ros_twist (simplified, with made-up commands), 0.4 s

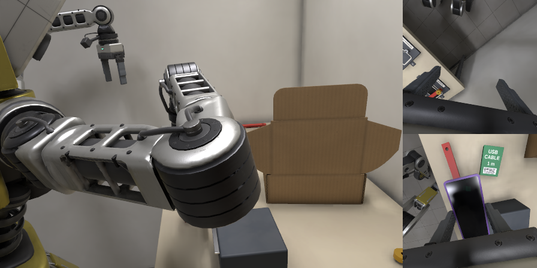R 288 -270 123, 0 -1 -100, 80 -61 0, 58. L 399 284 272, 0 0 -100, 0 100 0, 110. Base. Camera -22 -695 423, 58 73 -35, 76 -65 -9

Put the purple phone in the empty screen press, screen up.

right_twist: {linear: {x: 0.180, y: 0.199, z: 0.000}, angular: {x: 0.00, y: 0.00, z: 0.00}}
right_gripper: {position: 0.051}
left_twist: {linear: {x: 0.000, y: 0.000, z: 0.000}, angular: {x: 0.00, y: 0.00, z: 0.00}}
left_gripper: {position: 0.110}
cmd_vel: {linear: {x: 0.000, y: 0.000}, angular: {z: 0.000}}
